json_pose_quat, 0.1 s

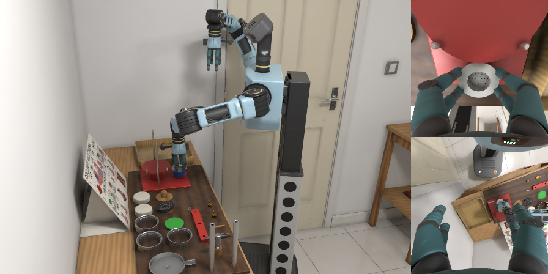R 281 -132 538, 0 0 -100, 0 100 0, 112, tips 19 -66 131, 19 66 131, -19 66 131, -19 -66 131. L 424 51 73, 0 0 -100, 35 -94 0, 52, tips 19 33 131, 19 -36 131, -19 -35 131, -19 33 131. Base. Camera 87 1698 967, 11 -91 -40, -99 -13 1
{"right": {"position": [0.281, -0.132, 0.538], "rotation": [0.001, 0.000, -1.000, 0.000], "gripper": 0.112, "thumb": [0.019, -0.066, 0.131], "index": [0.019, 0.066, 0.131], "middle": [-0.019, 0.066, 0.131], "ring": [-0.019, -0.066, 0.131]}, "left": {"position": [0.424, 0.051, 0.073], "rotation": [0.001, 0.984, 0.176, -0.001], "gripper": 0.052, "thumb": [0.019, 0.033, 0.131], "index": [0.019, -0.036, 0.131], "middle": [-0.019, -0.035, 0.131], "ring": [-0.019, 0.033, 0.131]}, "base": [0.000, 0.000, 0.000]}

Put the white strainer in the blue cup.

{"right": {"position": [0.281, -0.131, 0.538]}, "left": {"position": [0.424, 0.051, 0.072], "rotation": [0.002, 0.984, 0.176, -0.001], "gripper": 0.072, "thumb": [0.018, 0.056, 0.132], "index": [0.019, -0.056, 0.132], "middle": [-0.019, -0.055, 0.132], "ring": [-0.019, 0.055, 0.132]}}
